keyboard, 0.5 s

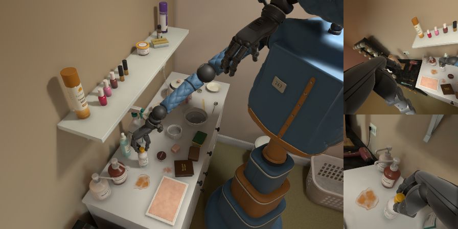R -151 946 742, 4 97 -25, -99 1 -12, 24, tips 17 25 124, 25 65 125, 6 66 124, -14 59 121. L 211 365 619, 0 100 0, 89 0 46, 96, tips 17 13 122, 29 -106 124, 6 -107 125, -18 -107 121. Camera 1085, 0 69 73, 100 0 0

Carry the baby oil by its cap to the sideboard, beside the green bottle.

R> r15 z25 thumb 0 -14 0 index 1 15 0 middle 0 15 0 ring -2 17 0
